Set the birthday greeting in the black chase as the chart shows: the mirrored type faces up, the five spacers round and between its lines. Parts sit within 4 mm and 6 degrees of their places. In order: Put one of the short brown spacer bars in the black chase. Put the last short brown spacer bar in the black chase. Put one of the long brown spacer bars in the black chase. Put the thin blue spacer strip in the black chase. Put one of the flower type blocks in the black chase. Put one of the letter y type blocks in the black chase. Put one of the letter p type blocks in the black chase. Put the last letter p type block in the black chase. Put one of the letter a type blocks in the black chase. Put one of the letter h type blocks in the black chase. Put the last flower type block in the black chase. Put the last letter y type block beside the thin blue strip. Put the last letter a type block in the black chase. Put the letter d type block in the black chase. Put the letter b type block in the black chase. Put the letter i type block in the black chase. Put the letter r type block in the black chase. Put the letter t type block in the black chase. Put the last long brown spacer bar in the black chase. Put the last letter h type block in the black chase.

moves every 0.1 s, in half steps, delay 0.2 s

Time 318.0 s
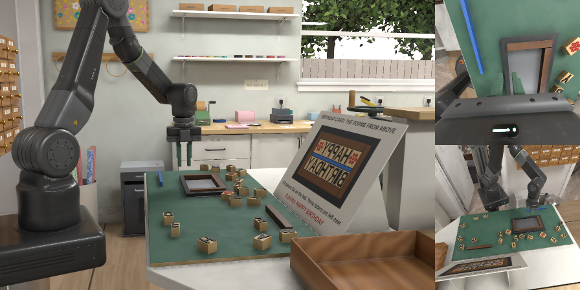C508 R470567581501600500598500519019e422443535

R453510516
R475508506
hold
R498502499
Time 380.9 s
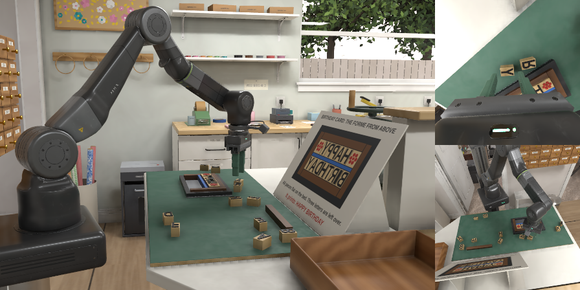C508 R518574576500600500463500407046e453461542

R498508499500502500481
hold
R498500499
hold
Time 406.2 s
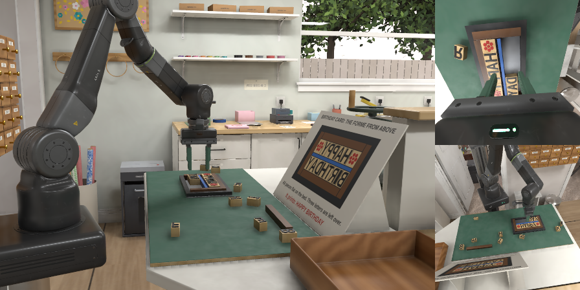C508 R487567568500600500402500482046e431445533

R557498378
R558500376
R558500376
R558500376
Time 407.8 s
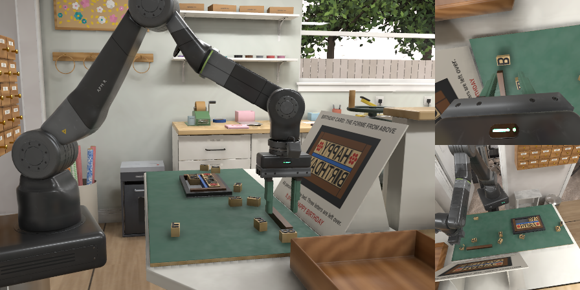C508 R538569464499600500401500484046e467457487

R502502492
hold
R497498501
hold
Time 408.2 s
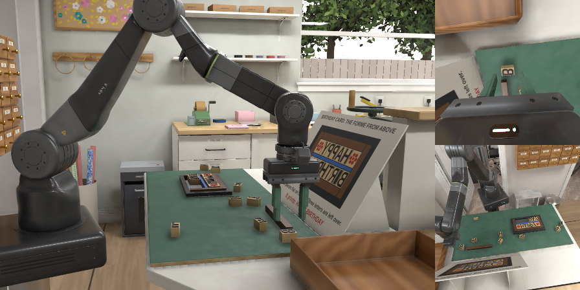C508 R540570461500600500401500484046e468459486

hold
hold
R498498503
R497498505
hold
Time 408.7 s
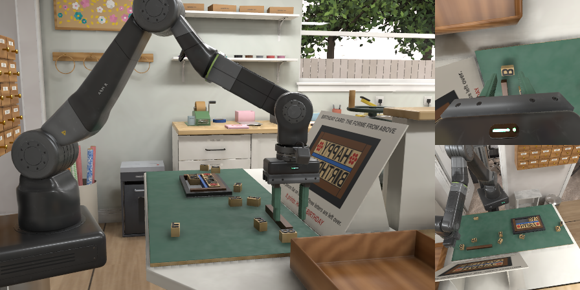C508 R540570461500600500401500484046e468458486

hold
hold
R497512501
R498526499500498500500
R498532499
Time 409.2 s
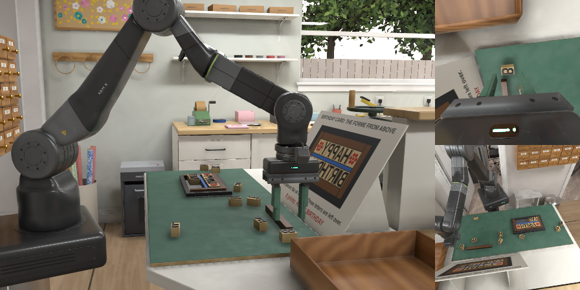C508 R540571462500600500401500484046e468459486

R496528500
R495518501
R497508501501500498481
hold
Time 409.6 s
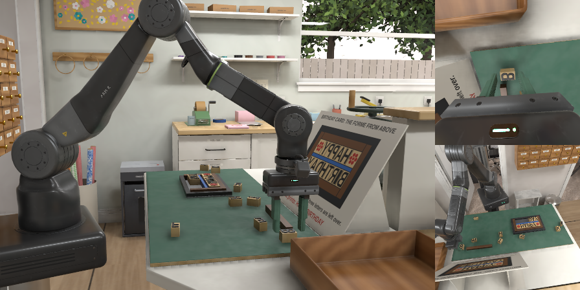C508 R540577461500600500401500484046e471461485

hold
hold
hold
hold
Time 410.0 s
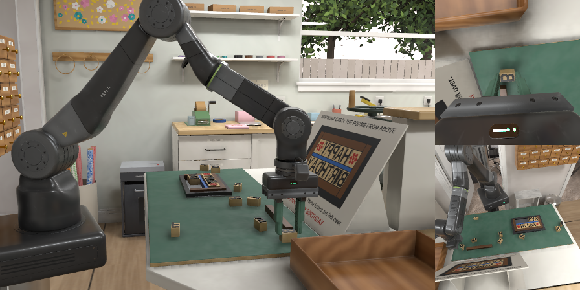C508 R540578461500600501401500484033e471461485

R497498501500500500492
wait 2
R497480501
R496460502
R495446504500498500500
R495446509500492500500
R484458527500474500500
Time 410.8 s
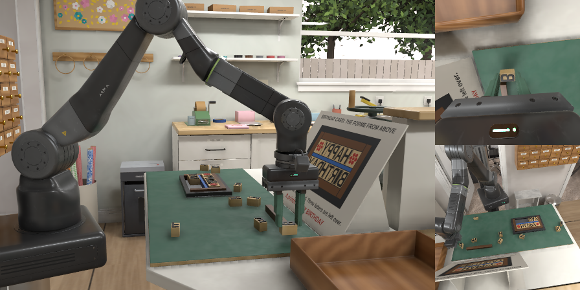C508 R540573462500600501401500483033e469460485

R470476550500454500500
R456490574500430500500
R447496592500412500500
R442498601500404500500
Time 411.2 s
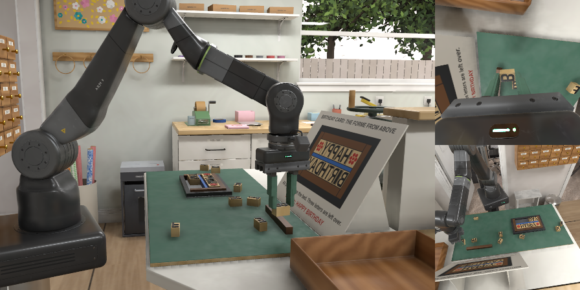C508 R534565472500600501413500450033e461452491

R440498604500400500500
R440498604500400500500
R438498603500400500500
R438498603500400500500
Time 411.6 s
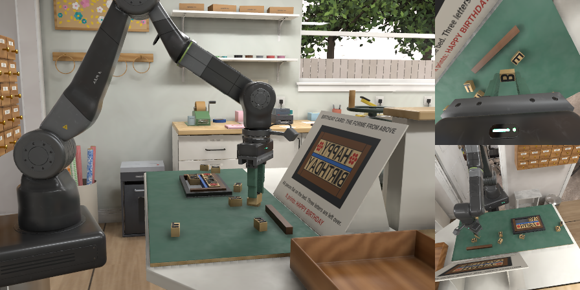C508 R523565492500600500463500407033e453447499

R440498604502400501500
R440498604501400503500
R441498602500400500500
R441500602500400500500
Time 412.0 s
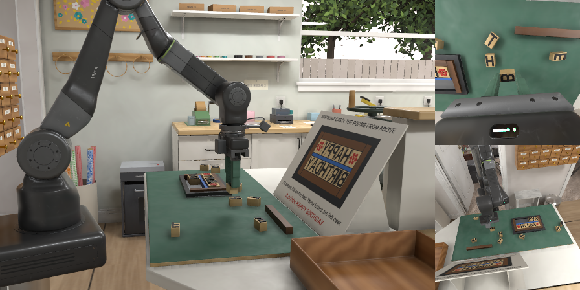C508 R509565515500600500539500408033e443443508

R441500602502400501500
R443504599502404501500
R448510590502412501500
R457514577502426501500
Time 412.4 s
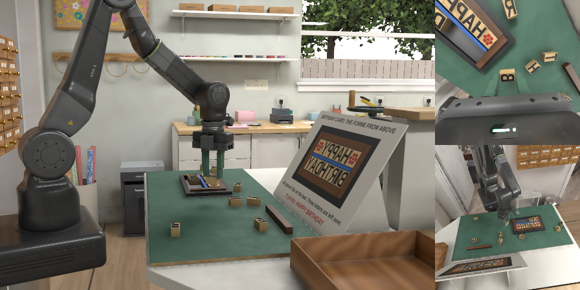C508 R496565538500600499592500462033e435441517

R467514559502442501500
R478510536500464500500
R489506519500482500500
R494502506502492501500
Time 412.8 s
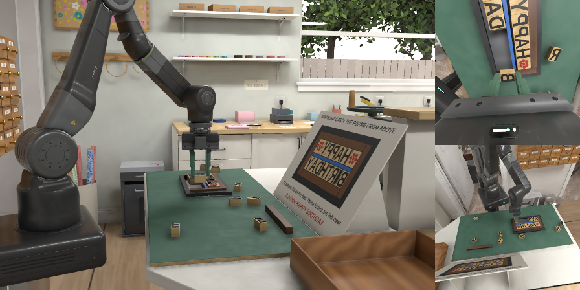C508 R487569554500600499599500515033e431442525

hold
hold
hold
hold
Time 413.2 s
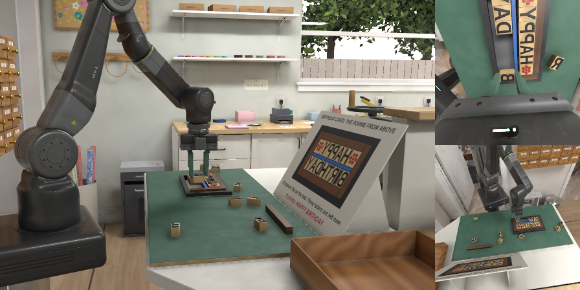C508 R486569555499600500598501519033e431442526

hold
hold
R499500497
hold
R499498497
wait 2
R499506497
R499512497
R499518497
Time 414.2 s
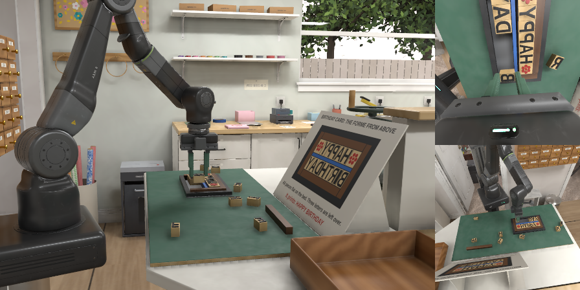C508 R486570554499600500598501518033e432442526

R499522497
R498524496
R499520495501500498500
R499514495
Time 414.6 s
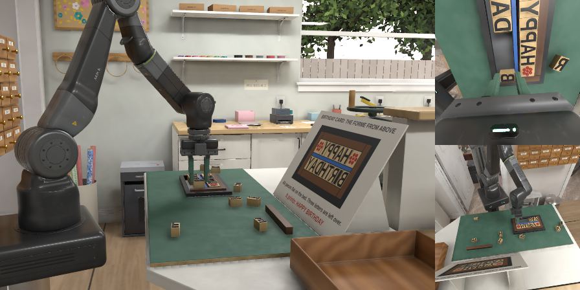C508 R487574554499600500598501518033e434444527

R499510495500500500510
R499506495498500499504
hold
hold
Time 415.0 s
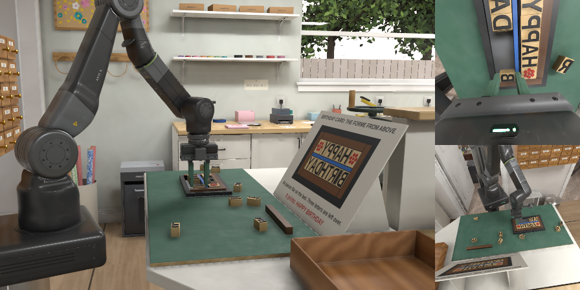C508 R487577554500600500598500519033e435445529

hold
hold
hold
hold
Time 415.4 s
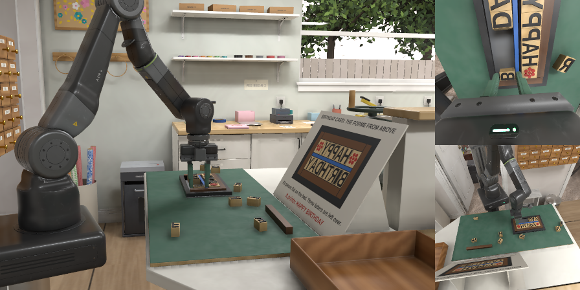C508 R487577553500600500598500518037e436445529

R500484500
R499468502
R498456515500502500500
R498454534500504500509
R501466568500508500500
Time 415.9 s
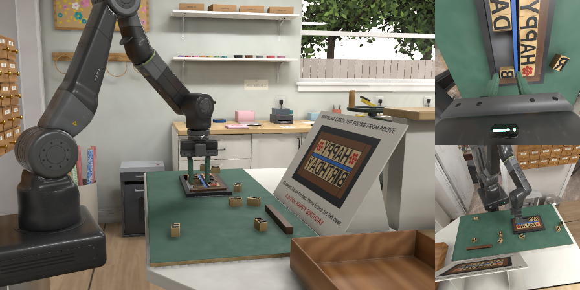C508 R487573554501600500598499518037e434444527

R503482597502512501500
R504494619502516501500
R503498628500516500500
R503498632500516500500
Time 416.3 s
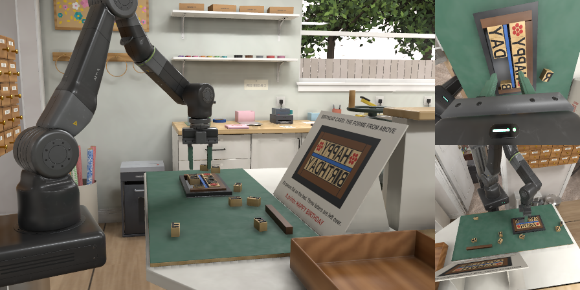C508 R487566572500600500599500511046e431444531

R503498632502516501500
R502500629502516501500
R503502628502516501500
R503504623503516499500
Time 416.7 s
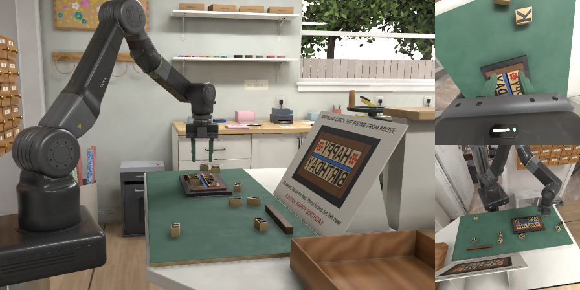C508 R488566601500600499600500498046e433453547

R504508614501516498500
R502512594501512498500
R501516573502508501500
R501510545502506501500
